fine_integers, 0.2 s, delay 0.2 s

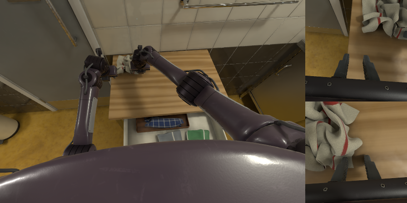R 702 7 141, 41 1 -91, 0 -100 -1, 34. L 616 182 210, 44 0 -90, -1 -100 0, 29. Base. Camera 120 -6 784, 47 -5 -88, -11 -99 0
70164,714,14113,-30650,96,-6557,3385,61585,18229,21013,30589,-120,7051,2861,0,0,0

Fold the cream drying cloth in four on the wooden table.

69774,1137,14734,-30772,42,-6489,3400,61638,18245,20975,30591,-120,7044,2861,-3,-12,0
